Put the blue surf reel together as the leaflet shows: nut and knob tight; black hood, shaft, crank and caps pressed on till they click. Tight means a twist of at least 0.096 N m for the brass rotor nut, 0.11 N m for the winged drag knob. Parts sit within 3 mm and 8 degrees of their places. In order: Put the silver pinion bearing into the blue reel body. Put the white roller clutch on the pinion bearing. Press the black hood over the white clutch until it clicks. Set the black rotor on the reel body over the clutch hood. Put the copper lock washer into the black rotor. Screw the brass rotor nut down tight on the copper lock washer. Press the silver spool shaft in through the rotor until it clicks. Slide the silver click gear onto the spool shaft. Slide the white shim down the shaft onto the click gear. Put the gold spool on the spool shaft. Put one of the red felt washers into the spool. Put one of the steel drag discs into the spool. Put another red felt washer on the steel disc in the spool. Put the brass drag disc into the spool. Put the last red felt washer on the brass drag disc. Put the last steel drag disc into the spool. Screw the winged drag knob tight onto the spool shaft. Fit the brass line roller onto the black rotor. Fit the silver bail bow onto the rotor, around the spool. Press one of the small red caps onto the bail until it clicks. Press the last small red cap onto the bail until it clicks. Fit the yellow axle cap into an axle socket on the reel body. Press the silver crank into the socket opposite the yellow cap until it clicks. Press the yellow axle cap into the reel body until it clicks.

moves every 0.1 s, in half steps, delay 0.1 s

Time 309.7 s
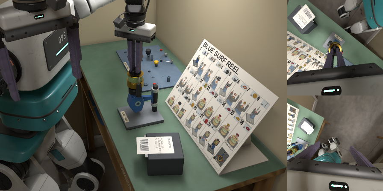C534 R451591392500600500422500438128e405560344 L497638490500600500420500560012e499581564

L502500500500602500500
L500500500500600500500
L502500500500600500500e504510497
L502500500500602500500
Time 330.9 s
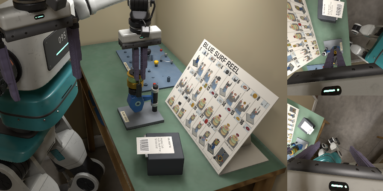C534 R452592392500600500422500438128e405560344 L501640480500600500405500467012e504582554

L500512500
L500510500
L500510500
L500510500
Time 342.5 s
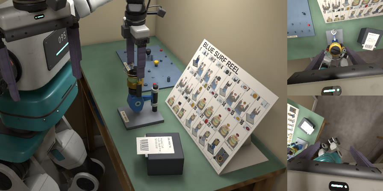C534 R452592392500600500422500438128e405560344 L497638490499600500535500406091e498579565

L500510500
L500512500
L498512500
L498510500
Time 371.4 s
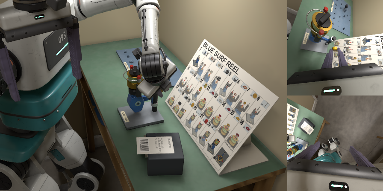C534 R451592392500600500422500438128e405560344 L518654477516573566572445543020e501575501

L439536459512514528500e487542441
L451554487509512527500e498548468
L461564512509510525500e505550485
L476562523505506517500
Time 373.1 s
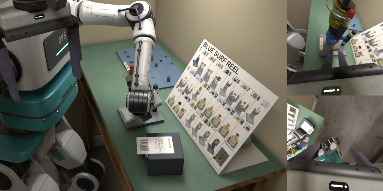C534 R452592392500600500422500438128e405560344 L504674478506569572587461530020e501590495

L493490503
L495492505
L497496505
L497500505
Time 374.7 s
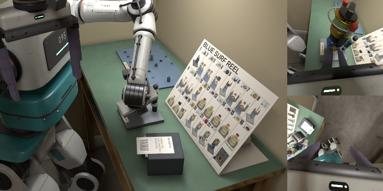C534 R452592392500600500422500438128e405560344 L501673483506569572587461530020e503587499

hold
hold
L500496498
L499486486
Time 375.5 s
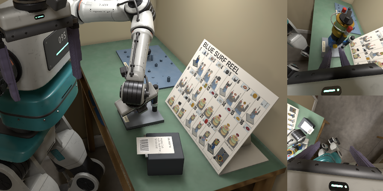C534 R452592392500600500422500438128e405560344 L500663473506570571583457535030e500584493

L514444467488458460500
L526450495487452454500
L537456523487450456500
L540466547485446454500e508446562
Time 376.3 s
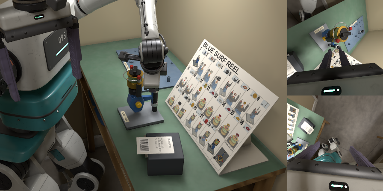C534 R452592392500600500422500438128e405560344 L513648484505580560497440580030e499565510

L527496576485436456500e492466583
L523498577486434458500e487470582
L521500577486434460497e486480586
L517502578487432462500e490502598
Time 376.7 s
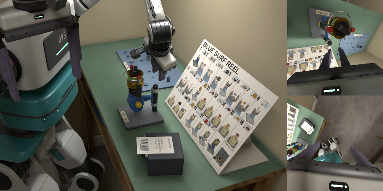C534 R452592392500600500422500438128e405560344 L519647502504585552441460570030e498557529

L516504581487432462497e495524609
L516504581487430464500e488530608
L513504579487430466500e479532602
L511504579488430468500e470534599
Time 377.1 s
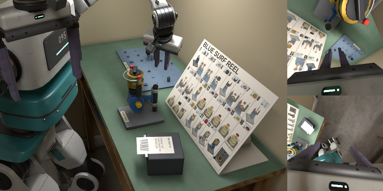C534 R452592392500600500422500438128e405560344 L522648520504590544405489530027e495560553

L509506580488428468500e464538597
L505506580488426470500
L503508581487426474500e453544584
L503508581487426476500e449552581
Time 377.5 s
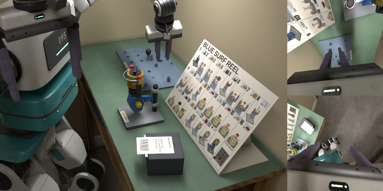C534 R452592392500600500422500438128e405560344 L524649537503593535404513474027e487569575

L501508581487426476500
L499508578488426478500
L497510578490426480500e442560556
L495510580490424482500e442562548
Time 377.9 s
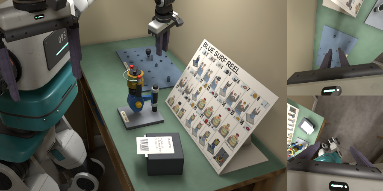C534 R451592392500600500422500438128e405560344 L524652558502597526444522420027e471584595

L496510582488424482500e437550541
L493510581489424484500
L491512577489424486500
L491512577489424488500
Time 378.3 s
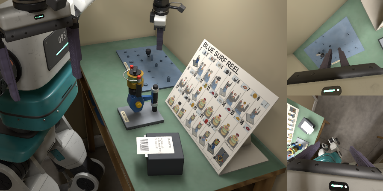C534 R451592392500600500422500438128e405560344 L523654574502598518494518402027e460593601

L489514578488422490500
L485514578488422492500
L483514579489422494500
L482516577489422496500
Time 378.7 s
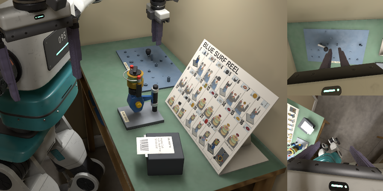C534 R452592392500600500422500438128e405560344 L520657593500600507559505420027e447604605

L480516575491424496500
L480518573491426498500
L478520567490428500500
L480520557492438502500e490514500
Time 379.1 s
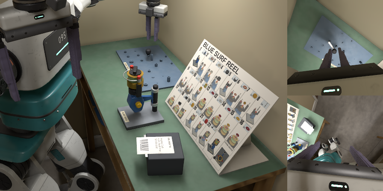C534 R451592392500600500422500438128e405560344 L516661608500600500591500460027e442607606

L484520544494450501500e492514500
L491520526496466501500e492508500
L494516513498478502500e494504499
L497508505
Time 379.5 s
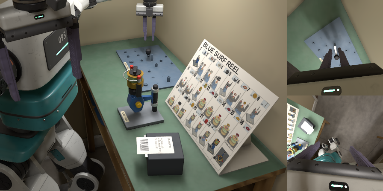C534 R452592392500600500422500438128e405560344 L512666616500600495600500495027e440610605

L500502502500498500500
hold
hold
hold
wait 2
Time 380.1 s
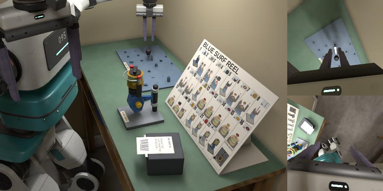C534 R452592392500600500422500438128e405560344 L512666617500600494600500496027e440610605

L497514494500498500500
L497530493
L497544494
L500550498
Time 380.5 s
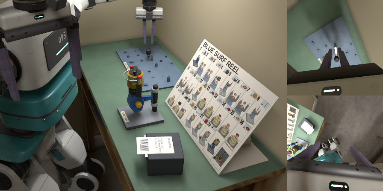C534 R452592392500600500422500438128e405560344 L512672616500600495600500497027e439611605

L500546500
L500538500
L500526500
L500516500500500500473
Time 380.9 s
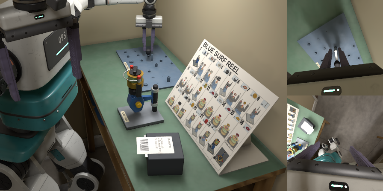C534 R452592392500600500422500438128e405560344 L512680616500600495600500497027e438610606

hold
L500502500
hold
hold
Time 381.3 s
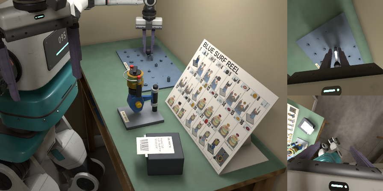C534 R452592392500600500422500438128e405560344 L512681616500600495600500497015e438610606

hold
L500498500
L500480500e498508498
L500458498
L503454483500508500500
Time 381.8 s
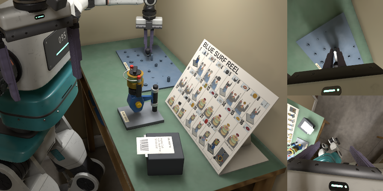C534 R452592392500600500422500438128e405560344 L512678615500600494600500497014e438611605

L505462464500518500500
L507474440500526498500
L506482415500532498500
L502490404500536498500
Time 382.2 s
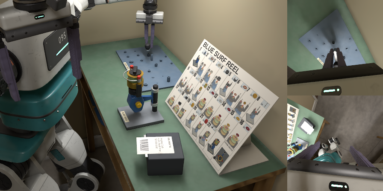C534 R452592392500600500422500438128e405560344 L513671605500600495598499481014e438610606

L499496398498536498500
L494500395498538498500
L490502396498538498500
L484506397498538498500
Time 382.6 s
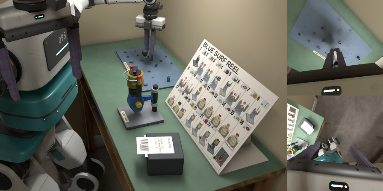C534 R452592392500600500422500438128e405560344 L512670582500600496589498454014e440608606

R500500502 L482506398498538498500
R505496507502502502500 L480506398498538498500
R513496516507502503500e517496503 L476508399498538498500
R520514529511504502500e530506496 L474508399498538498500
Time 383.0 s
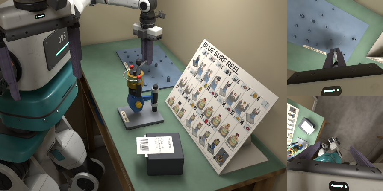C534 R452591392500600501421500438128e406559345 L509671562500600496574497433014e445605605

R526534540513506504500e537516493 L472508399498538498500
R534552548518508507500e537518493 L468508400498538500500
R541564555520510508500e534514495 L467508403498536500500
R542568561520510508500 L468508410494534501500
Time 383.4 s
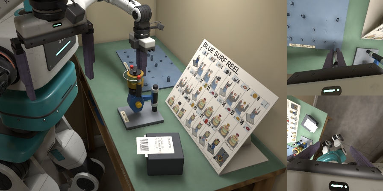C534 R459600402495599513418504443128e415562344 L501673538500600496548496412014e461596601

R538564558520510508500 L473508422490530502500
R523540536513506504500 L485504454492518502500e528502486
R508512511506502499500 Le504514499
L500498500e495518505
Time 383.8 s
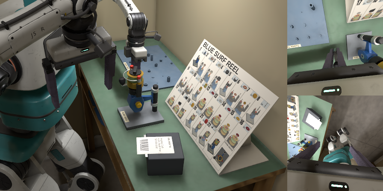C534 R466611412491597524415505448128e420564344 L496675524498600492531493405014e468595598

R500498500 L502498500e497520505
R502500500500500500500e498502498 Le498520502
Re498496500 Le496520503
hold
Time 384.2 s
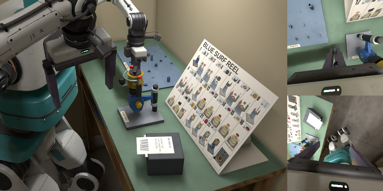C534 R466611412492597524415506448128e420564344 L496674524498600492531493405014e467600598

Le496516503
Le496520503
Le496524501
Le496522501
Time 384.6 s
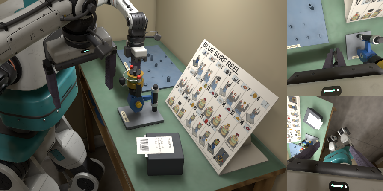C534 R466611412492597524415506448128e420563344 L496674524498600491531492405014e467602598

hold
Le498516500
Le498526498
hold
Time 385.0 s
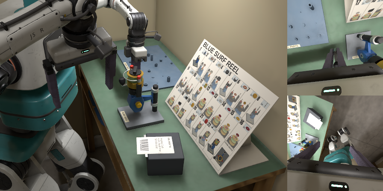C534 R466611412492597524415506448128e420563344 L496674524498600491532493405014e466608598

Le498520498
Le496530499
Le497528496
Le497528496
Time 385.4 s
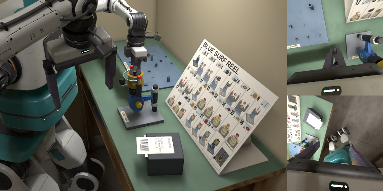C534 R466611412492597524415506448128e420563344 L496674524498600491532492405014e466611598

Le497532494
Le497536493
Le496540491
Le497546486
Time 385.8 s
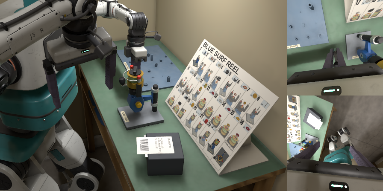C534 R466611412492597524415506448128e420563344 L496674524498600491531492405014e465620596

Le497552482
R509516515505502503460 L497500496491500508500e486538492
R526544540514506508460 L491500487475502517500
R540564558518508511460 L490500482464504523500
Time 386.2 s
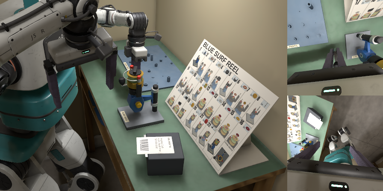C534 R467614415491596527414506449128e423564344 L496674523493599486532488406014e461627596

R543568563520510510460 L492496481460504524500
R543568563522512510460 L492494481459504522500e470498512
R543566563522510510460 L492494481459502522500e473512505
R545566565520510510460 L493494483459502520500e475522499
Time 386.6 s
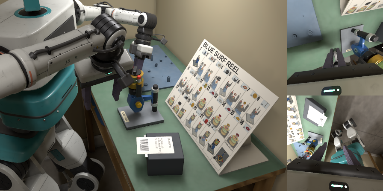C534 R477629428485589543410505457049e436568346 L494673519476587457533466412014e455626598

R545564565520510510460 L495492483457500519500
R545562565521510512479 L493492483456500515500
R545562567521510512500e565542528 L495490483455500511500
R544562567518508511500e563544533 L496490480454496505500
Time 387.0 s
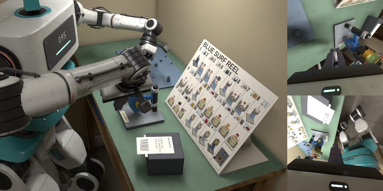C534 R487643443479580557407502463000e451576352 L492672516465564431538443428014e449634597

R544562567514506508500 L498490480453492499500
R545560567509506504500e561558541 L501492482455488490500
R546560569e558558548 L502492481457484480500
R540558570e553544555 L507492482462480471500
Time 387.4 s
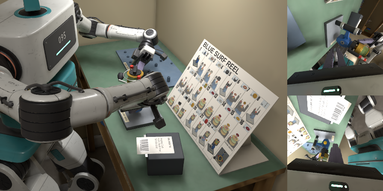C534 R496657458477573564406499467000e465588362 L492670511473537411539420455014e436645592

R536556570e548534560 L509492484465476466500
R527548564e539528556 L509492484468472463500
R511538555e527518544 L509494486472470461500
R499526545 L510494490476472462500
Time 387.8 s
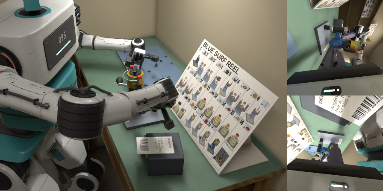C534 R502667471477573564406499467000e473594372 L494668508496518402524405482014e422653584

R494516532 L509492492482476469500
R495510517 L508494490488482478500
R496504511 L507498484492490489500
R497500507 L505498483497498496500
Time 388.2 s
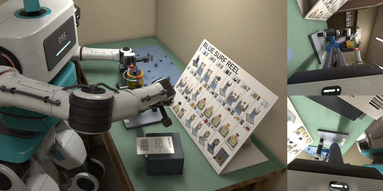C534 R502672478478573564405500468000e476596377 L496667506517502401502400499014e410660572

R499500504
hold
R500500502
hold
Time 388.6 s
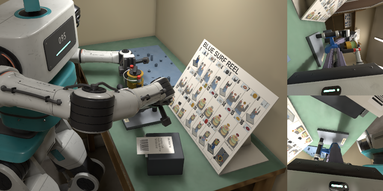C534 R501672479478573564405500468000e476596378 L497666504518500402500400500014e410661570

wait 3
L500502498
L497506496
L495508495
L493508495
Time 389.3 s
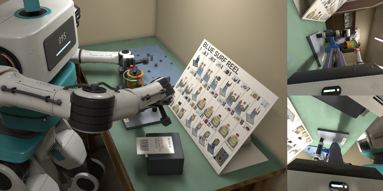C534 R501672479478573564405500468000e476596378 L496668503518500402500400500014e409662570

L493506495
L493506493
L495508493
L495508495
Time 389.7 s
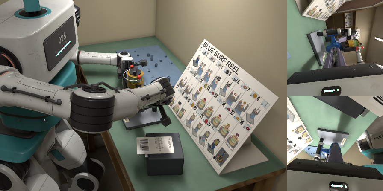C534 R501672479478573564405500468000e476596378 L495669502518500402500400500014e408662569

L495506495
L497502494
L501500494
L503500493
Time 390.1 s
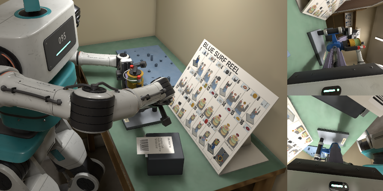C534 R501672479478573564405500468000e476596378 L494670501518500402500400500014e407662568

L504500491
L504500489
L500500500
hold
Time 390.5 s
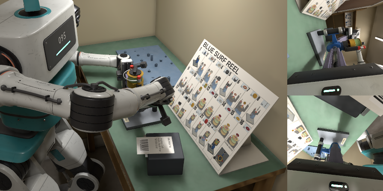C534 R501672480478573564405500468000e476596378 L494670501518500402500400500014e408662568

hold
hold
hold
hold
L502494510
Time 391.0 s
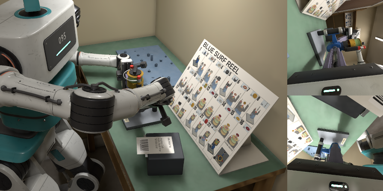C534 R501672479478573564405500468000e476596378 L494670500518500402500400500014e407662568

L504486522
L510484518
L514484509
L509488504
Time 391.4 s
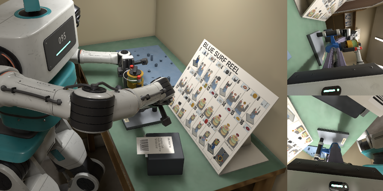C534 R501672479478573564405500468000e476596378 L496667504518500402500400500014e408661570

hold
L500500500
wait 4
L500502498
L497504496
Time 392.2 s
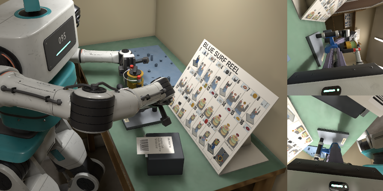C534 R501672479478573564405500468000e476596378 L497666504518500402500400500014e409661570

L495506495
L493508495
L495508495
L495508495
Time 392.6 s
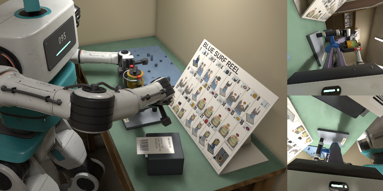C534 R501672479478573564405500468000e476596378 L495668503518500402500400500014e408662569

L495508495
L495508495
L495508495
L497506494
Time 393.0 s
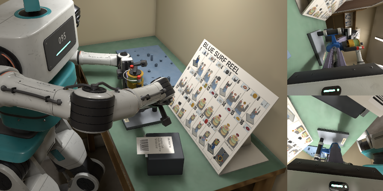C534 R501672479478573564405500468000e477596378 L494669502518500402500400500014e408662569

L501502494
L503500493
L504500491
L504498489
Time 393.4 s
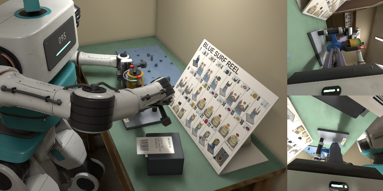C534 R501672479478573564405500468000e476596378 L494670500518500402500400500014e408662568

L504496489
L504496487
L504496489
L504496491
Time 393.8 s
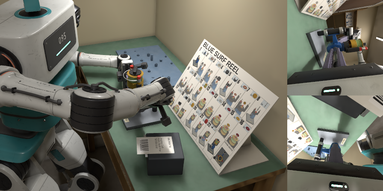C534 R501672479478573564405500468000e476596378 L495670498518501402500400499014e408663567

hold
hold
R499500504 L503498493
R496500511 L504500489500500500500
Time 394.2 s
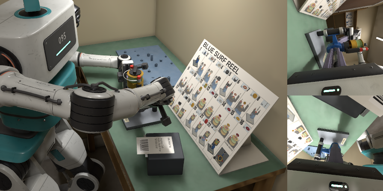C534 R501672480478573564405500468000e477596378 L495670497518501402500400499014e409663567

R496500511 L507500484
R494500513 L508500480
R492500514 L508500480
hold
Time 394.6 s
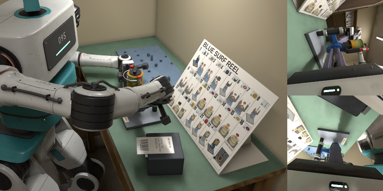C534 R501672480479574564405500468000e477596379 L495670497517501401500400499014e409663567

hold
R491498518
R492498520
hold
